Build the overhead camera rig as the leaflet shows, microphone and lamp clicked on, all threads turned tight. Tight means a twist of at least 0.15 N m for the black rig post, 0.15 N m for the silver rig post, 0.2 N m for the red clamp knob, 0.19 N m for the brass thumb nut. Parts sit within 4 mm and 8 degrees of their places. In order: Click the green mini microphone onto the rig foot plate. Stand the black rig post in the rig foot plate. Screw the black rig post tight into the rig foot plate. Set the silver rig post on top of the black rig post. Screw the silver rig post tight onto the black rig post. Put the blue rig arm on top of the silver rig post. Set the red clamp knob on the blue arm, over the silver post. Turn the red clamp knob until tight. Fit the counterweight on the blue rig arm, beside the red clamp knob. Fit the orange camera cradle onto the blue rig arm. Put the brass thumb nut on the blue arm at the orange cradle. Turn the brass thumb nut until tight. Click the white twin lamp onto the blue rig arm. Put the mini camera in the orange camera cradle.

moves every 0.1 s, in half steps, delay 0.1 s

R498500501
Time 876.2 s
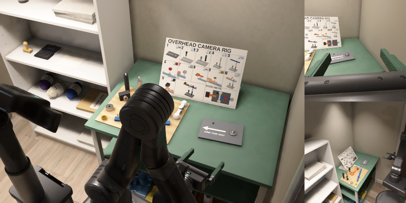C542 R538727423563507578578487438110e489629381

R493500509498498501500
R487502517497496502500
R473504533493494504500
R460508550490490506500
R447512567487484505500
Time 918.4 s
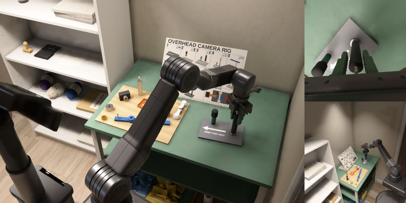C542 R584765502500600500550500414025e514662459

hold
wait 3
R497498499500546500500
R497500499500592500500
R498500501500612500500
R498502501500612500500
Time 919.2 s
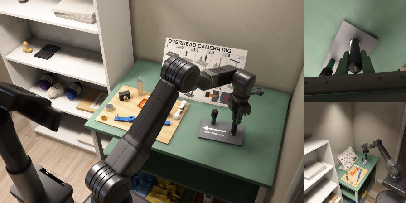C542 R584765502500600500510500400024e514662458

R497502502499612498500
R497502502499612498500
R497502502499612498500
R498502504499612498500
R498502504499612498500
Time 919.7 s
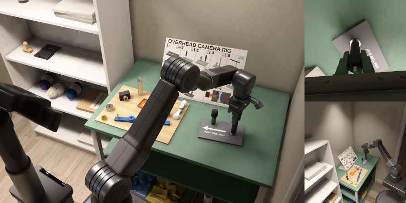C542 R584765501500600500419500441024e514662458

R499502503499612498500
R499502503500612500500
R499502503500612500500
R500502504500612500500
R500502504500612500500
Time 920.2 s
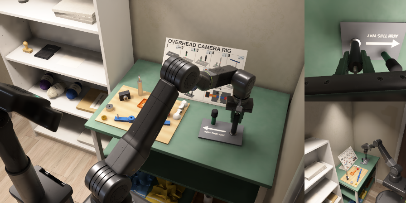C542 R583765501500600500408500540024e514662458

R500502504500612500500
R500502504500612500500
R502502503500612500500
R502502503500612500500
R501502502500612500500
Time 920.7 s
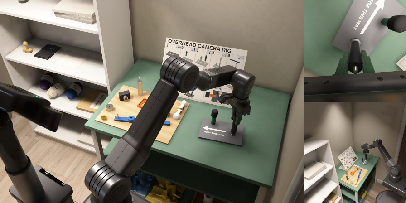C542 R583765502500600500487500599024e514662459

R501502502500612500500
R501502502500614500500
R501502502500614500500
R503502501500612500500
R502502499500612500500
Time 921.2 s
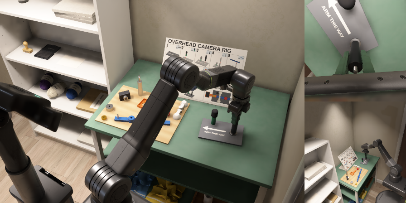C542 R583765502500600500573500569024e514662459

R500502500500612500500
R500502500500612500500
R500502500500612500500
R499502498500604500500
R499502498500566500500
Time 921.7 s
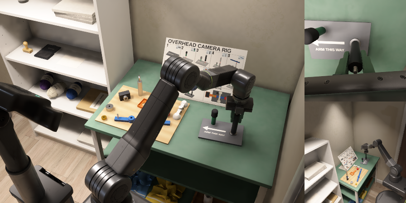C542 R584765502500600500593500463024e514662459

hold
R497502499500504500500
hold
R497502499500500500512
hold
hold
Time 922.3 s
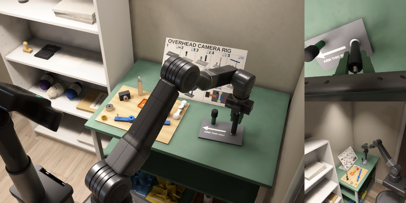C542 R584765502500600500584500446024e514662459

hold
hold
R499498498
R499498498500492500500
R499498498500454500500
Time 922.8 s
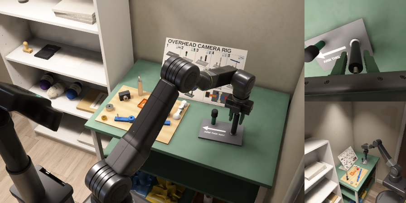C542 R584765502500600500584500446036e514662459

R499498498500414500500
R499496498500394500500
R497498499500390500500
R498498501500388500500
R498498501500388500500
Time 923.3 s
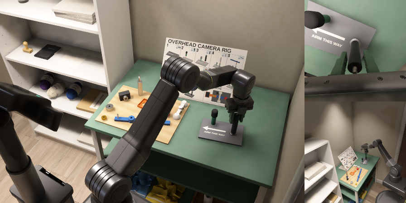C542 R584765502500600499593500537036e514663459

R499498498500388500500
R499498498500388500500
R499498498500390500500
R497498499500390500500
R497498499500388500500
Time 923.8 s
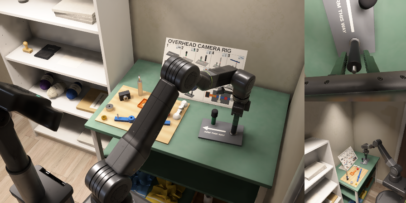C542 R584765502500600500516500599036e514662459

R497498499500388500500
R497498499500390500500
R499498498500390500500
R499498498500388500500
R497498499498388501500
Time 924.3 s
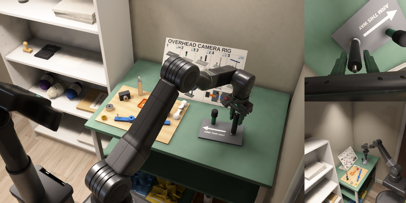C542 R584765502500600500430500571036e514662459

R497498499498388501500
R497498499500390500500
R499498498500390500500
R499498498500388500500
R498498501500388500500
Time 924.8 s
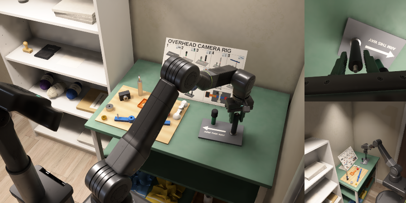C542 R584765502500600499406500466036e514662459

R497498499500390500500
R497498499500390500500
R499498498500388500500
R499498498500388500500
R499498498501388502500
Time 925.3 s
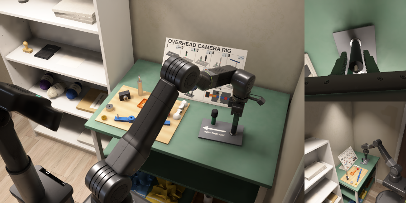C542 R584765502500600499482499402036e514662459

R497496499501390502500
R497498499500398500500
R497498499502434499500
hold
R499498498500496500500
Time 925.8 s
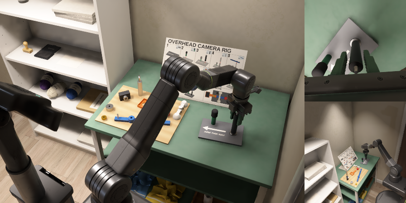C542 R584765502500600500550500413036e514662458

R498498501500500500464
R498498501
hold
hold
hold
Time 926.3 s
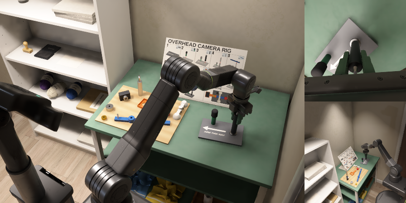C542 R584765502500600500550500413024e514662459

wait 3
R497500499500546500500
R497500499500592500500
R497502499500610500500
R497502499500612500500
R497502502500612500500
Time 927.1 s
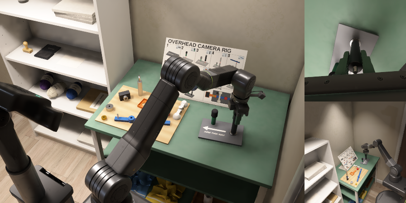C542 R584765502500600500488500401024e514662458

R497502502500612500500
R497502502500612500500
R497502502500612500500
R498502504500612500500
R498502504500612500500
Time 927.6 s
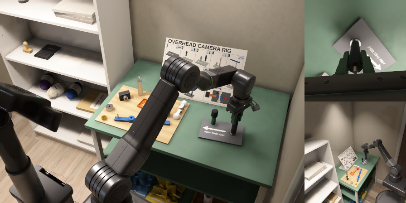C542 R584765501500600500408500460024e514662458

R499502503500612500500
R499502503500612500500
R499502503500612500500
R500502504500612500500
R500502504500612500500
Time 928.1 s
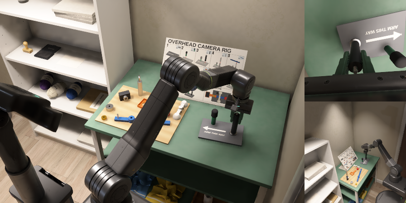C542 R583765501500600500419500559024e514662459

R500502504500612500500
R502502503500612500500
R501502502500610500500
R501502502500610500500
R501502502500612500500
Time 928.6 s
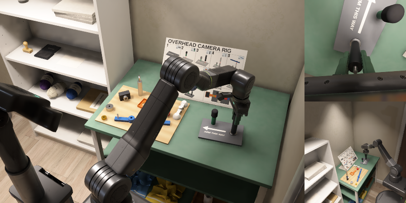C542 R583765502500600500509500600024e514662459

R501502502500612500500
R503502501500612500500
R502502499500612500500
R502502499500612500500
R500502500500612500500
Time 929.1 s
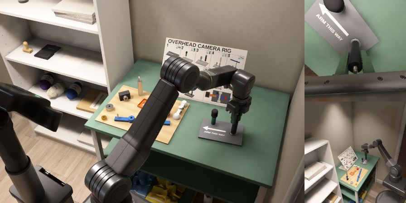C542 R583765502500600500585500552024e514662459

R500502500500612500500
R499502498500612500500
R499502498500604500500
R499502498500566500500
hold
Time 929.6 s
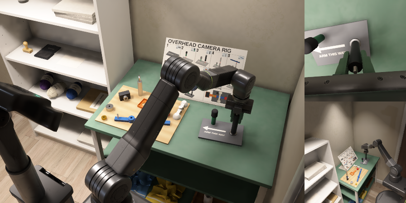C542 R584765502500600500589500455024e514662459

R499502498500504500500
hold
R499502498500500500512
hold
hold
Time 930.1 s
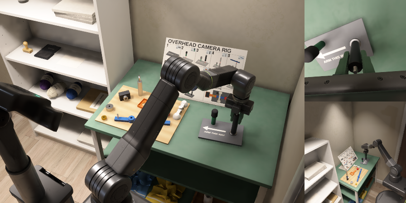C542 R584765502500600500584500445028e514663459

hold
R497498499500492500500
R497498499500454500500
R497498499500412500500
R499498498500392500500
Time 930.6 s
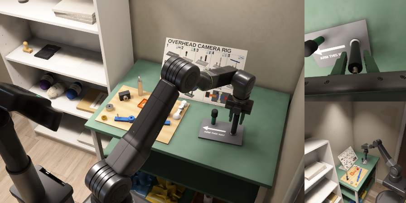C542 R584766502500600500597500476036e515663459

R499498498500390500500
R499498498500388500500
R497498499500388500500
R497498499500388500500
R497496499500390500500
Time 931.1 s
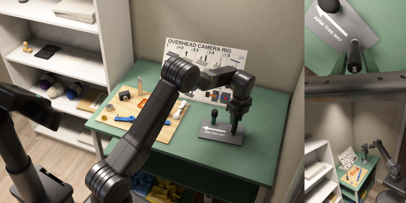C542 R584766502500600499570501571036e514663459

R499498498500390500500
R499498498500388500500
R497498499501388502500
R497498499501388502500
R500498500500388500500
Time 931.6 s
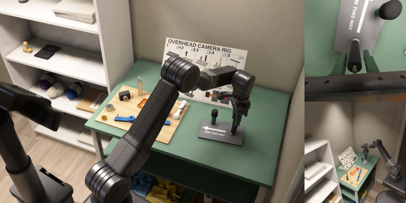C542 R584766502500600500474500597036e514663459

R500498500500390500500
R497498499500390500500
R497498499500388500500
R497498499500388500500
R497498499500388500500
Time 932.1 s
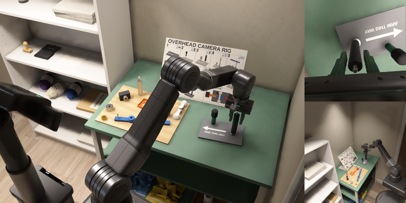C542 R584765502500600500407500537036e514663459

R499498498500390500500
R499498498500390500500
R499498498500388500500
R497498499500388500500
R497498499500388500500
